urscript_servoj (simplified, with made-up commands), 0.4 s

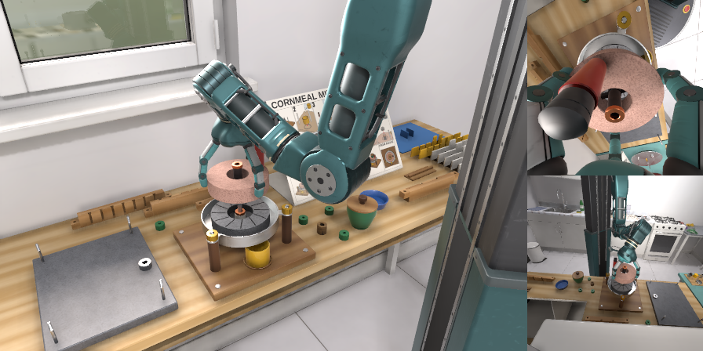R joints 27 4 114 -39 -102 -121, 341 -210 179, 0 0 -100, 19 98 0, 127, tips 0 -73 153, 61 35 153, -63 36 153. Torso joints 819. Base. Camera 140 552 633, 16 -85 -50, -98 -18 -2
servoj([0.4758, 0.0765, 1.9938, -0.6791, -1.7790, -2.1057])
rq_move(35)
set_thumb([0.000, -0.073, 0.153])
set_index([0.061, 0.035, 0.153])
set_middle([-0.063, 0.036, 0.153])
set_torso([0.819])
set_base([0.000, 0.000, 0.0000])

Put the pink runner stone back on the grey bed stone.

servoj([0.4754, 0.0617, 1.9669, -0.6751, -1.7452, -2.0780])
rq_move(61)
set_thumb([0.000, -0.035, 0.152])
set_index([0.014, 0.006, 0.146])
set_middle([-0.015, 0.005, 0.147])
set_base([0.000, 0.000, -0.0001])
